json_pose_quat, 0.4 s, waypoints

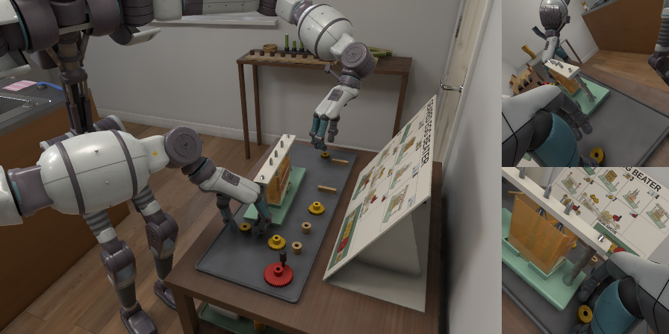R 629 37 27, 2 1 -100, 86 51 3, 38, tips 21 29 153, 34 87 155, 9 87 154. L 600 439 68, 0 -4 -100, -2 100 -4, 38, tips 21 -29 153, 33 -87 155, 9 -87 154. Base. Camera 1102 -402 605, -59 60 -54, 74 67 -6
{"right": {"position": [0.629, 0.037, 0.027], "rotation": [0.006, 0.495, 0.869, 0.012], "gripper": 0.038, "thumb": [0.021, 0.029, 0.153], "index": [0.034, 0.087, 0.155], "middle": [0.009, 0.087, 0.154]}, "left": {"position": [0.600, 0.439, 0.068], "rotation": [0.000, 0.008, -1.000, 0.018], "gripper": 0.038, "thumb": [0.021, -0.029, 0.153], "index": [0.033, -0.087, 0.155], "middle": [0.009, -0.087, 0.154]}, "base": [0.000, 0.000, 0.000]}

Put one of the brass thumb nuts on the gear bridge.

{"right": {"rotation": [0.007, 0.495, 0.869, 0.012], "gripper": 0.021, "thumb": [0.022, 0.042, 0.151], "index": [0.033, 0.081, 0.154], "middle": [0.009, 0.081, 0.153]}, "left": {"position": [0.601, 0.439, 0.068], "thumb": [0.022, -0.029, 0.154]}}
